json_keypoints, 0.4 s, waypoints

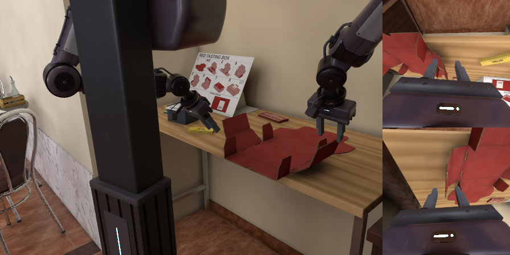R 354 -327 135, 40 4 -92, 14 98 11, 44. L 362 77 87, 48 -31 -82, 44 89 -8, 44. Base. Camera -561 -536 481, 75 58 -33, 59 -80 -6
{"right": {"points": [306.1, -331.8, 244.8, 349.2, -357.9, 131.3, 358.2, -295.2, 138.2]}, "left": {"points": [303.8, 114.1, 185.1, 375.8, 105.9, 84.1, 347.3, 48.4, 89.0]}, "base": [0.0, 0.0, 0.000]}

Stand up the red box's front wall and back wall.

{"right": {"points": [342.2, -326.1, 247.5, 383.8, -345.1, 132.1, 373.9, -282.3, 135.7]}, "left": {"points": [240.0, 104.7, 141.0, 336.8, 97.5, 63.4, 299.6, 47.1, 48.4]}, "base": [0.1, 0.0, 0.000]}
